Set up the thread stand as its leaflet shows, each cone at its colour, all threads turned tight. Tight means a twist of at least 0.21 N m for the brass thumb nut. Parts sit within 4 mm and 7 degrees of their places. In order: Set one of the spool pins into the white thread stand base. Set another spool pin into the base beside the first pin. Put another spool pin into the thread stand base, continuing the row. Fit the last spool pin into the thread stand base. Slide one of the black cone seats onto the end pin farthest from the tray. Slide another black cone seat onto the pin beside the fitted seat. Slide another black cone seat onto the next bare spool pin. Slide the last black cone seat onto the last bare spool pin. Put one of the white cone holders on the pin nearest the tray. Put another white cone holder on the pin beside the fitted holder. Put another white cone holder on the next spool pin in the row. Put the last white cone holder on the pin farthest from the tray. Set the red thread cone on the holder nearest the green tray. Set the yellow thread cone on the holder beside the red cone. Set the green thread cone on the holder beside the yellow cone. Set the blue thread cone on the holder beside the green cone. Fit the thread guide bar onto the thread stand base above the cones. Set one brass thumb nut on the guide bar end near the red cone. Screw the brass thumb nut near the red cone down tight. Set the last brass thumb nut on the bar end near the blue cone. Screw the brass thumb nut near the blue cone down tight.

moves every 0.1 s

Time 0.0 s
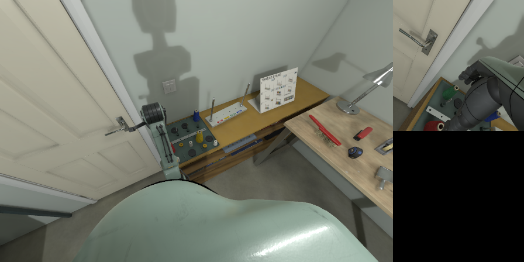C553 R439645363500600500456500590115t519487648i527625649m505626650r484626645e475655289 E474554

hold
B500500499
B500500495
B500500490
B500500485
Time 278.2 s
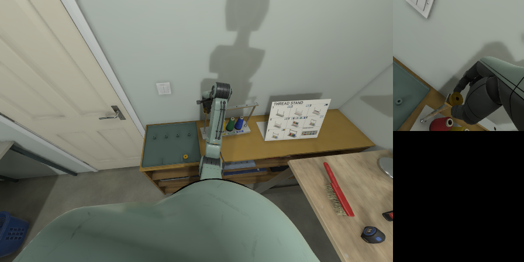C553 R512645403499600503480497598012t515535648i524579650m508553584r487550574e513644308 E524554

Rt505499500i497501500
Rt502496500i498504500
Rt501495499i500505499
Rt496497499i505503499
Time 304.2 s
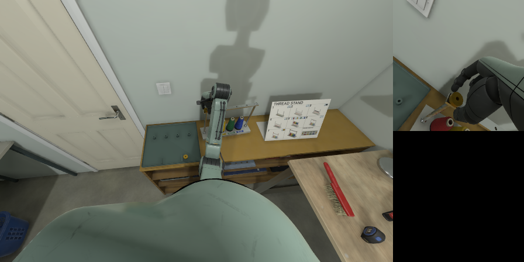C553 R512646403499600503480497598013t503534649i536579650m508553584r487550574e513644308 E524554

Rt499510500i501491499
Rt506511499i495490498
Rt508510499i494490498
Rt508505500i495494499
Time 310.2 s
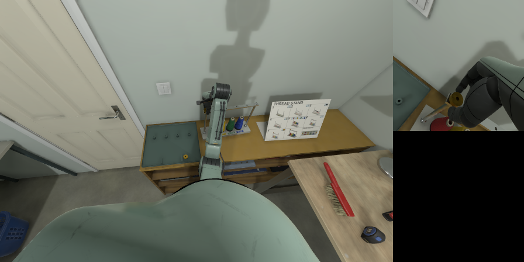C553 R512646403499600503480497598020t519529648i521584650m508553584r487550574e512644308 E524554

Rm499499506r500498505
Rm499500503
Rt500498500i500502500m500501501r500499503
Rt500489502i500511502m500500512
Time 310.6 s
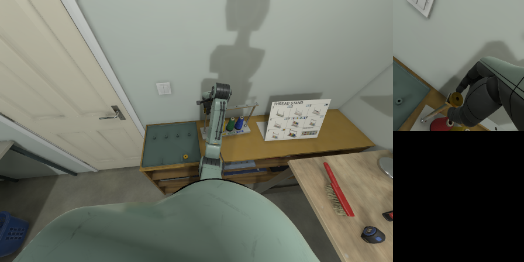C553 R512646403499600503480497598022t519528649i520585650m508553588r487548579e513644308 E524554

Rt501479502i504525502m498515541
Rt501467500i507529501m497550558
Rt501473498i507528497m499568547
Rt501482498i507518497m502558522
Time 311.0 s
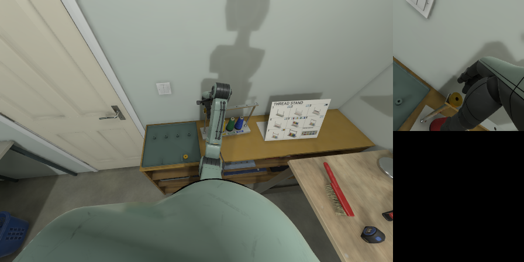C553 R512646403500600503480497598097t520495649i527619651m506605649r487548579e513644308 E524554

R500503500t500489497m503533504
Ri503504499m502512499
hold
Rt499501500i501498500m500499500
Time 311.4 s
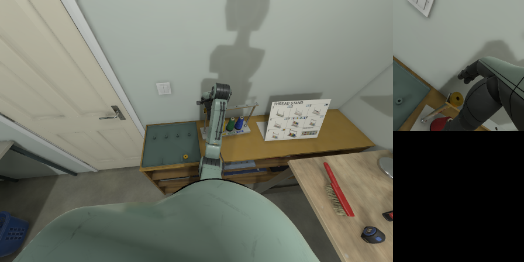C553 R512646403500600503480497598115t520488647i531626649m508625649r487548579e513644307 E524554

R500499500500497500500t500504501i500493501m500495500
R500498501499494500500t500508501i500491500m500491500
R500497502498492500500t500510501i500490500m500490500
R499497501498492500500t500511500i500490500m500489500
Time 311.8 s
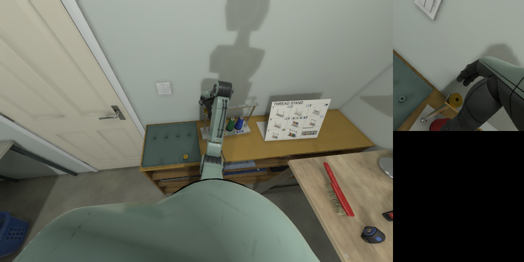C553 R512645403500600501471499596098t520497649i531614650m508615650r487548579e514643309 E524554

R500498501499494500500t500511500i500490500m500489500
Rt500511500i500489500m500489500
Rt500511500i500489500m500489500
Rt500512500i500489500m500489500
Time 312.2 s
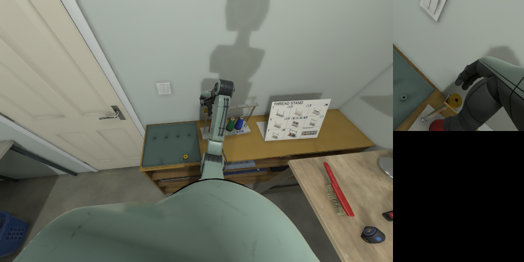C553 R512645404499600500467500595072t520510649i531601650m508602650r487548579e515642311 E524554

Rt500511500i500489500m500489500
Rt500510500i500489500m500489500
Rt500509500i500490500m500489500
Rt500508500i500495500m500495500
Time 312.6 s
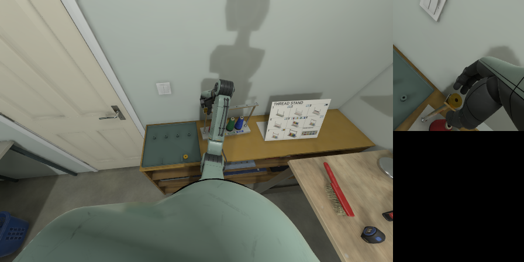C553 R512645404499600500467500595046t519522649i531587650m508588650r487548579e515642311 E524554

Rt500502500i500497500m500496500
Rt500502500
Rm500499500
Rt500505499i500497499m500497499r500500499
Rt500502500i500499500m500499500r500500501
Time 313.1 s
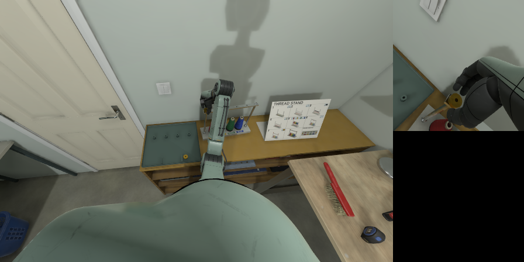C553 R512645404499600500468500595039t520527648i531585649m508585649r487548579e515642311 E524554

Rt500504500i500499500m500498500r500500499
Rt500499501i500501501m500501501r500500501
Rt500499500
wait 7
Rt500502500i500497500m500498500
Rt500505500i500494500m500495500
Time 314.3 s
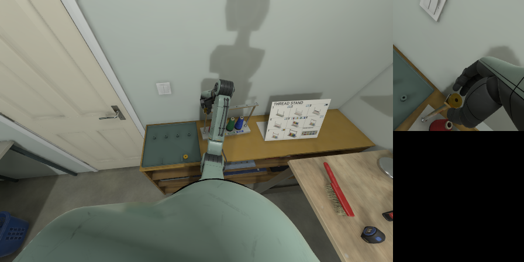C553 R512645404499600500468500595037t519527648i531584650m508584650r487548580e515642311 E524554

Rm500495500
Rt500504500i500494500m500495500
Rt500499500i500494500m500495500
Ri500494500m500495500
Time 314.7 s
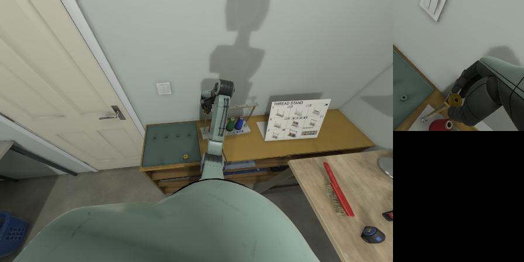C553 R512645404499600500468500595028t520530649i531577650m508578650r487548580e515642311 E524554

Ri500494500m500495500
Ri500499499m500495500
Rm500495500
R500500499t501507499i499494498m500497498r500500499
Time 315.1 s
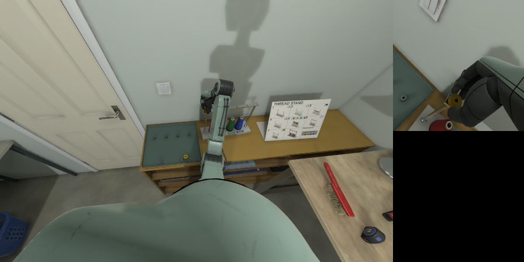C553 R512645404499600500468499595026t519529649i531575650m508574651r487548580e515642311 E524554

Rt502518496i498488497m500492496r500500497
Rt503528491i498483495m499487493r500500496
Rt503532489i497482494m499485493
Rt502524493i498486496m499489495r500500496
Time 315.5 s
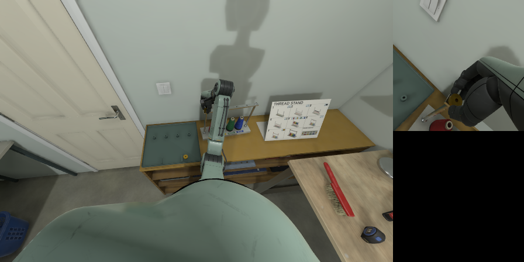C553 R512645404499600500467500595021t519532648i531573650m507573649r487548576e515642310 E524554

Rt502521495i497487496m500490496
Rr500500497
Rr500501497
R500500499500501499500
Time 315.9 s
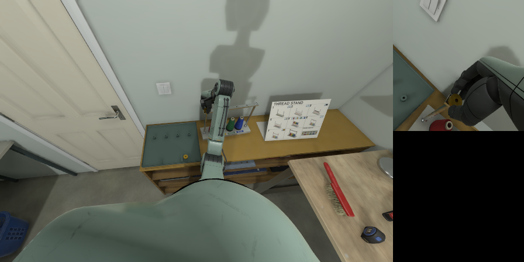C553 R512645404500600500468499595022t519532649i531573650m508573650r487549572e515642310 E524554

R500500499500504499500t503521494r500501497
R501500500500508500500t503523493i498486495r500501497
R501500500500513500500t504526491i498485494m499487494
R501500499500517500500t505529490i497483494m499486494r500501498
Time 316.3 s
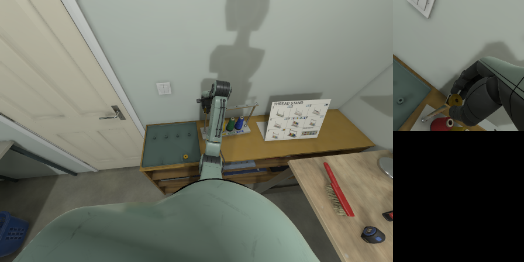C553 R512645404500600500482500598021t516532648i532572650m508574650r487550569e513643310 E524554

R501500499500518500500t506531490m499485493r500502498
R501500500500518500500t508530490
R501500500500518499500t510530490i496484494m500484493
R502500499500517499500
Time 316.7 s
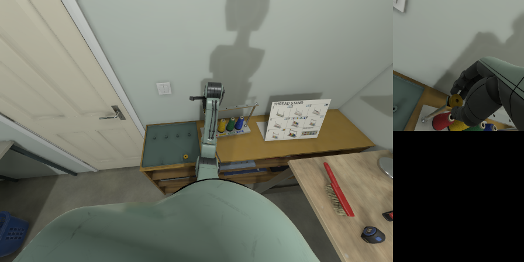C553 R512645404500600501509499600021t512533648i532572650m508574650r487552567e509644308 E524554

R501500499500515500500t514530490
R501500499499514500500
R501500499499511500500t515530490i496483493
R500500500500508499500
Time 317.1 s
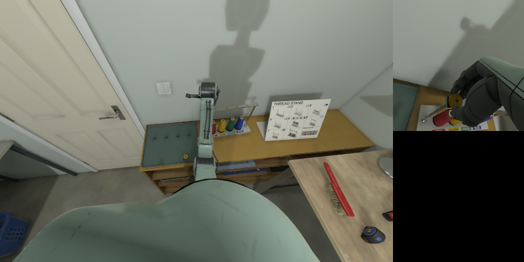C553 R512645403499600501527500596021t513533648i531572650m509574650r487552567e506644308 E524554

Rt516531490i496482493
hold
R501499499
Rt514531489
R501500499500503500500
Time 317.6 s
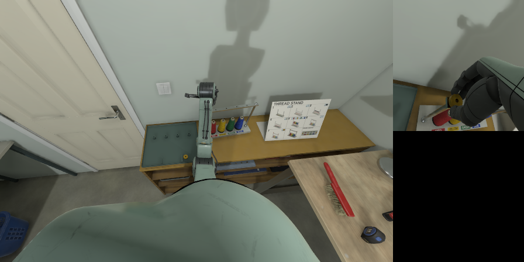C553 R512645403500600501529499596021t516532648i531572650m509574650r487552567e505644308 E524554

R501499499499510501500
R501499499499514501500
R501499499500510500500
R501499498
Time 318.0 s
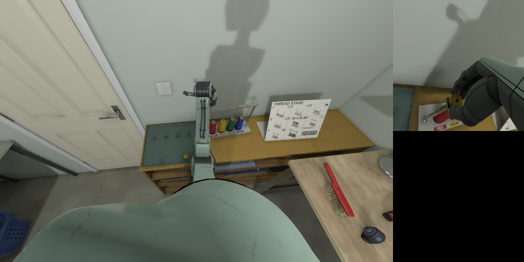C554 R512645403499600500541500591021t517532648i531572650m509574650r487552567e503644309 E524554

Rt513531489
hold
R501499499499502500500
R501499498499507500500
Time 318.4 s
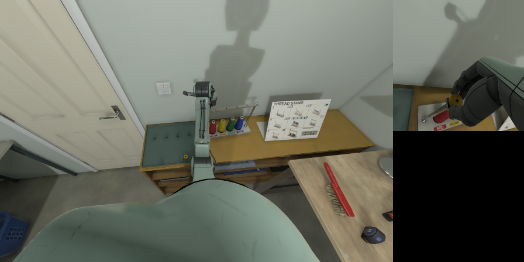C553 R512645403500600500542500591021t518532648i531572650m509574650r487552567e503644309 E524554

R501499498500510500500
R501499498500508500500
Rt514531489
hold
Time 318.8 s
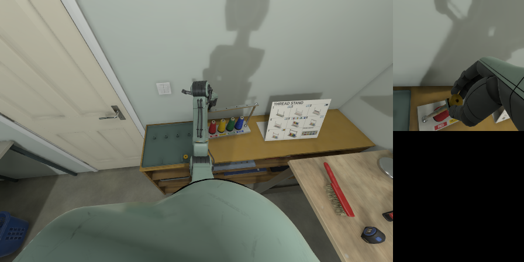C554 R512645403500600500550500586021t518532648i531572650m509575650r487552567e502644309 E524554

R502499498
R502499498499500500500
R502499498499495500500
R502499498500490500500
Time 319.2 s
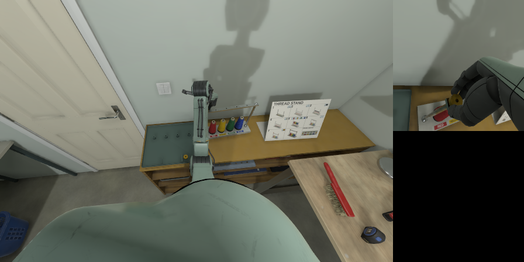C554 R513645403500600500547500588022t520532648i531572650m509574650r487552567e503644309 E524554

R501499498500489500500
R501499498500490500500
hold
hold
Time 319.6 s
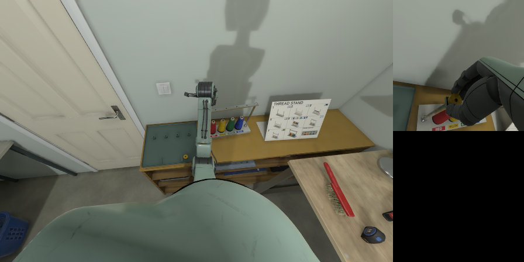C554 R513645403500600500534500594021t525532648i531573650m508572650r487552567e504644308 E524554

R500499499500500500500t505531489i497480492m499487494
hold
hold
hold
Rt504531489
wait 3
Rt503530489
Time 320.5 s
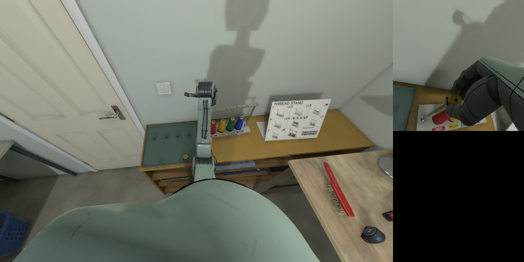C553 R513645403500600500534500594021t524532648i532573650m508572650r487552567e504644308 E524554

R500499499500499500500t502520494i497487495m499492496
R500499499500498500500t500505499i499497499m500498499
R500499498499497500500t500499500i500501500m500501500
R500499498499497500500
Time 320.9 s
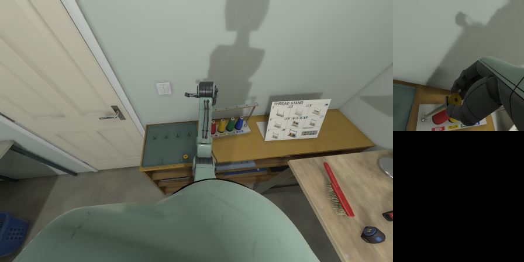C553 R513645403500600500530500595024t524531648i532575651m508574650r487552567e505644308 E524554

R500500499500498500500t500499500i500500499
Rt500499500m500500499
Rt500496500i500502500m500503500
Rt498493500i500509500m500510500r500498505
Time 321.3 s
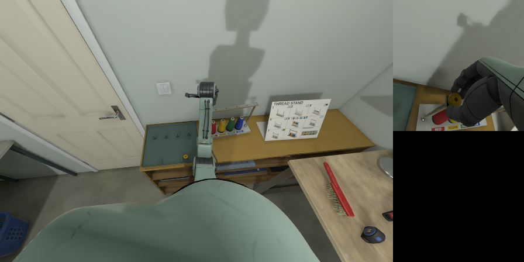C553 R513645403500600500529500596029t524529648i533577650m508576650r487552567e505644308 E524554

Rt497492500i499514499m500515499r500497507
Rt497495500i498511499m500510499r500497509
Rt497499500i498505500m500504500r500498507
Rt498506500i499497500m500496500r500499506
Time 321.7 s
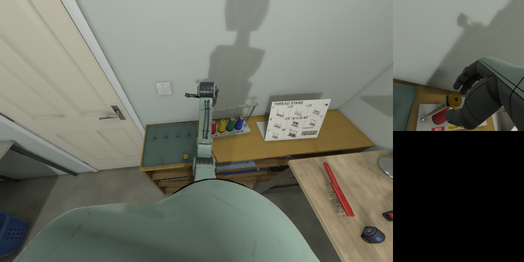C553 R513645403500600500529500596046t520523648i531589650m508588649r487548577e505644308 E524554

R499499501t499507500
R498499501i500496500m500496500
Rt500504500i500496500m500496500
Rt499503500m500496500
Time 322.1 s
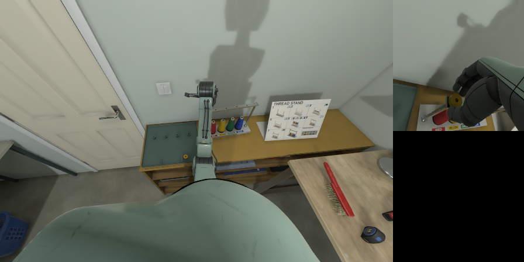C553 R512645403500600500529500596034t520530648i531583650m508582649r487548580e505644309 E524554

Rt499503500i500496500m500496500
Rt500503500i500496500m500496500
Rt500499500m500496500
Rt500498500i500496500m500496500
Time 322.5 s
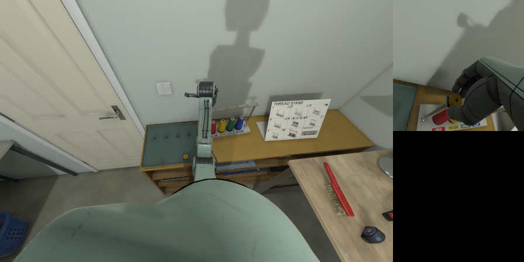C553 R512645403500600500529500596028t520531649i531579650m508578649r487548580e505644309 E524554

Ri500496500m500496500
Rm500501500
Ri500496500
Ri500496500
Rt500503500i499500500m500499500
Rt501516497i499494498m499492498r500501498
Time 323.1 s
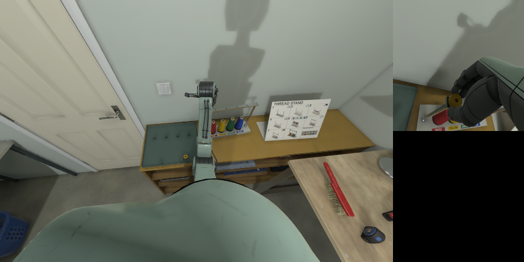C553 R512645403500600500529500596028t519530649i531575650m508578650r487548580e505644309 E524554

Rt502527492i498489496m499487495r500500496
Rt502523493m499490496
R500500500500501500500t502522493i498488496m500490496r500500496
R500500501500505500500t502521494r500500497
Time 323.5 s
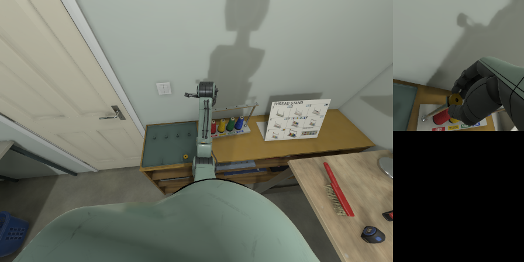C553 R512645403500600500530500595022t520534648i530575650m508575649r487548575e505644309 E524554

R500500500500509500500t502522493m500489496r500500497
R501500500500514500500t503523493r500501497
R501500500500517500500t504524493i498488496m499488496r500501497
R501499500500517500500t505527492i498487496m499487495r500501497
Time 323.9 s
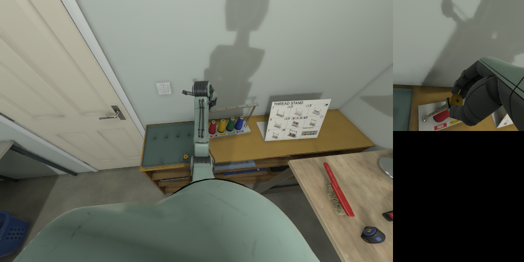C553 R512645403500600500548500588022t516534648i530574649m508576649r487549571e502644309 E524554

R501500500500516500500t508530490i498486495m499485493r500501497
R502500499500514499500t509531489i498486495m499484493
R502499499500511499500t511531489r500501498
Rt512531489r500502499
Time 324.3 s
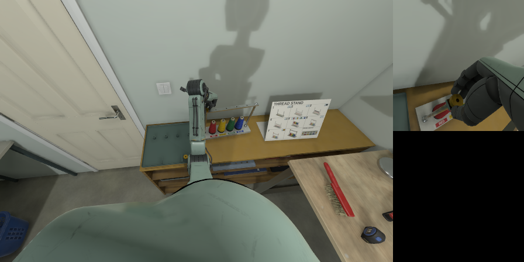C553 R512645403500600500564500576020t513534648i531572649m508576650r487550568e499642311 E524554

R502499499499502500500t513531490m500483493
hold
Rt514531489
R501500499500499500500
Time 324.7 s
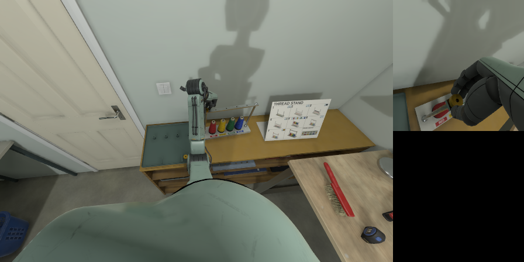C553 R512645403500600500565500576021t514534648i532572649m509576650r487552568e499642311 E524554

R502500499500494500500t515532489
R502500499500490500500
R502500499500489500500
R502500500500490501500
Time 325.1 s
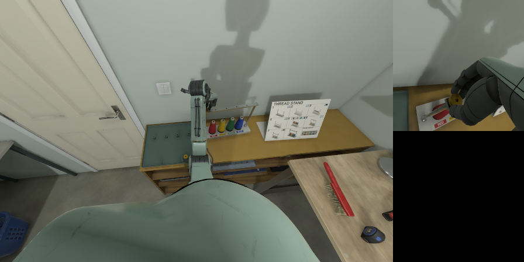C553 R512645403500600500555500584021t518534648i532573649m509575649r487552568e501643310 E524554

hold
R501500500500499500500
Ri496485494m498485493
hold
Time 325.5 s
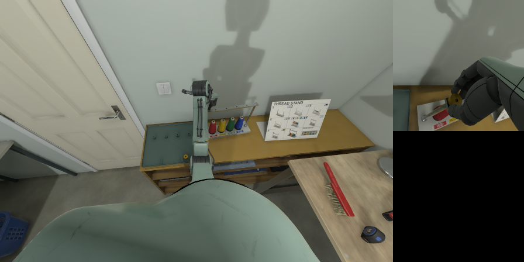C553 R513645403500600500550500586021t520534648i531574649m508574649r487552568e502643310 E524554

R500500500500500500500t506522494i498490497m499490496
R501500500500498500500t502505499i500497499m501498499
R501500500500497500500t500499500i501500500m501500500
R500500500500497500500i500501500m501501500
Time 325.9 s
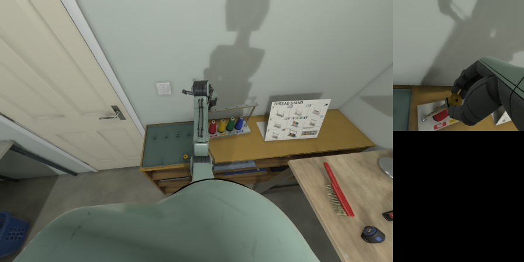C553 R512645403500600500547500588024t519531649i532575650m508575650r487552568e502643310 E524554

R500500500t500499500
Ri500501500m500501500
Rt500497500i500503500m500504500
Rt500494500i500509500m500510500r500498504
Rt500491500i499512500m500512500r500499506
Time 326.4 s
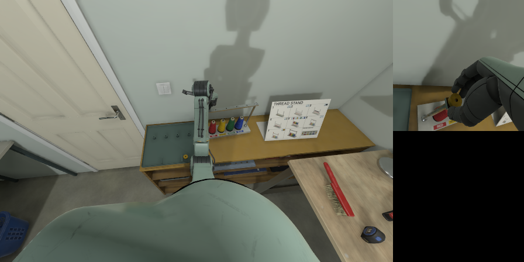C553 R512645403500600500546500589032t519528649i532579650m509580650r487552568e502644310 E524554

Rt500496500i499509500m500508500r500499506
Ri499504500r500499506
Rt500507500i499497500m500496500r500498507
R500500500501500500500t500508500i500496500
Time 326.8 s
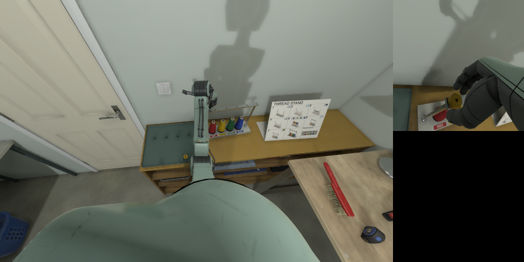C553 R512645403500600500546500589043t519525649i531587650m509587650r487549577e502644310 E524554

Rt500506500i500496500m500495500
R499500500t500505500i500496500m500495500
Rt500501500i500496500m500495500
Rt500499500i500496500m500495500
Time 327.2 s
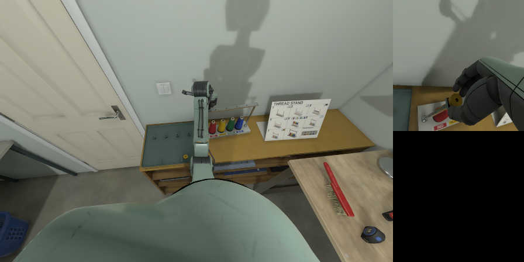C553 R512645403500600500546500589030t519531649i531581650m509580650r487549580e502644309 E524554

Ri500496500m500495500
Ri500496500m500495500
Ri500496500m500495500
Ri500496500m500501500
Ri500496500
Ri500496500
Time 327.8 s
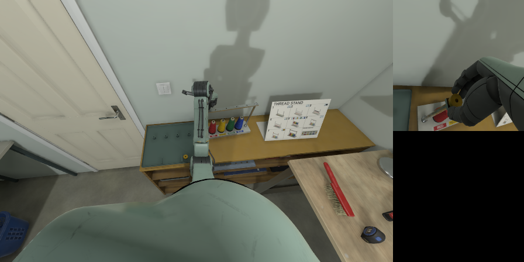C553 R512645403500600500546500589027t519530649i531575650m509577650r487549580e502644309 E524554

R500500499500501500500t501510498i499497499m499494498r500500499
R500500499500504500500t502519496i499493498m499489497r500500496
R500500500500509500500t501517496m499491497
R500500500500514500500t502518495i499491497m500491497r500500496
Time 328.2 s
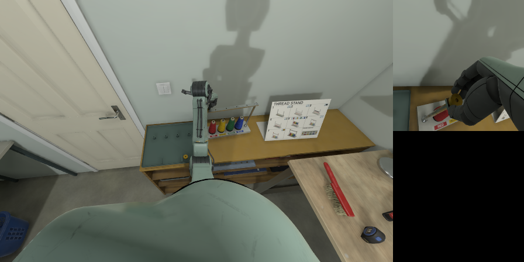C553 R512645403500600501553500585023t518533648i531574650m508575650r487549577e501643310 E524554

R500500499500517500500t503521494i498490497m499489496r500500497
R501500499500518500500t505524493i498489496m499487495r500500497
R501500499499518500500t507527491i497488495m499485493r500500497
R501500499499516500500t509530490i497487495m499483493r500501497
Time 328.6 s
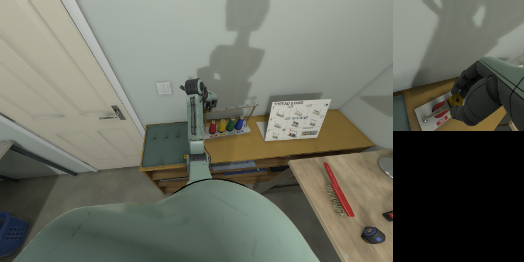C553 R512645403500600501573500569021t514534648i531572649m508576650r487549573e498641312 E524554

R501500499500514500500t511531489m499482492r500501497
R502499498500513500500t513531490r500501497
R502500498499511500500t515531490r500501497
R502500498499507500500
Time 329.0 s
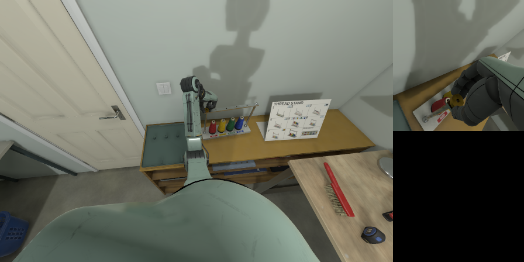C554 R512645403500600501584500555021t512534648i531572649m508577650r487550569e496639314 E524554

hold
Rt517531489r500501499
hold
R502500498500500500500
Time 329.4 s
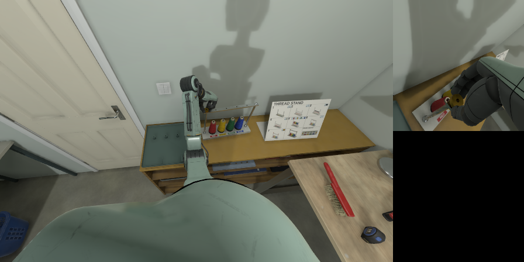C553 R512645403500600500585500553021t513534648i531572649m508576650r487551568e496639314 E524554

R502500497500495500500
R502499497500491500500t516531489i497487495m499481491
R503500498500489500500
R502500498500491500500
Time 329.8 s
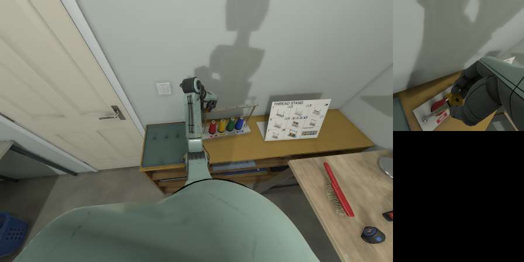C553 R512645403500600501577500564022t517534648i531573649m508576650r487551568e497641312 E524554

R502499499500496500500
hold
hold
R501500499500499500500t508521494i497490497m499489496
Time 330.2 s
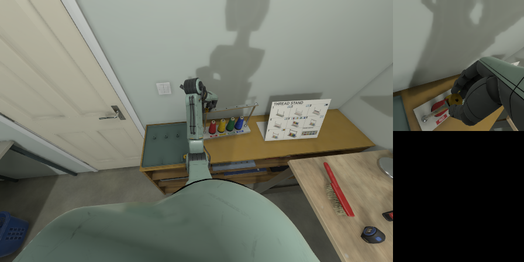C553 R512645403500600501574500567022t519534648i532574649m508575649r487551568e498641312 E524554

R501500499500497500500t502505499i499498499m500497499
R501500499500497500500t500499500i500501500m500501500
hold
R501500499499499500500t500499500m500501500
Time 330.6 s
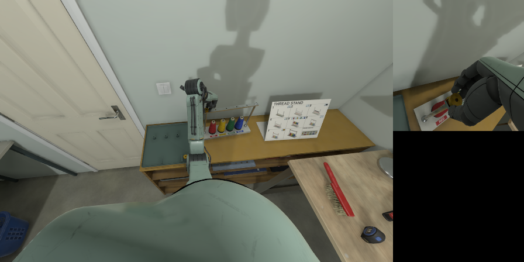C553 R512645403500600501571500571025t519532648i532576650m508577650r487551568e498642311 E524554

Ri500501500
R501500500500500500500t500497500i500503500m500504500
Rt500493500i499509500m500508500r500498504
Rt500491500i499512500m500509500r500497507
